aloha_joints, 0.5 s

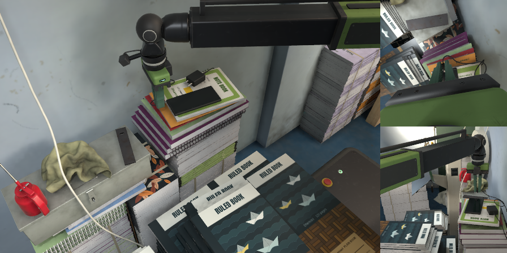R joints -54 330 0 -90 -23, 554 683 901, 0 0 -100, 97 -23 0, 10. Torso joints 657. Camera -118 1062 1629, 54 -40 -74, -61 -79 -2
[-0.936, 0.330, -0.003, -1.572, -0.402, 0.09, 0.657]

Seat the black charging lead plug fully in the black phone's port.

[-0.938, 0.334, -0.002, -1.568, -0.403, 0.00, 0.657]
